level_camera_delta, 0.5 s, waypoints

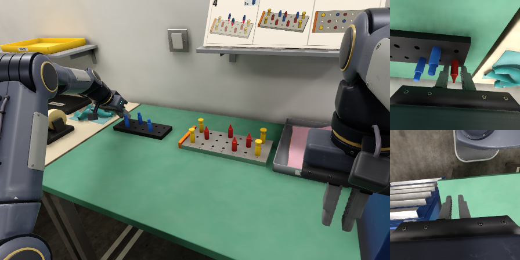R 177 279 227, 0 100 0, -90 0 43, 13. L -311 408 870, 25 82 52, -90 0 43, 24. Base. Camera 451, -3 49 87, 100 7 0

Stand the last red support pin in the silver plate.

L501504502500500500476 B500500500
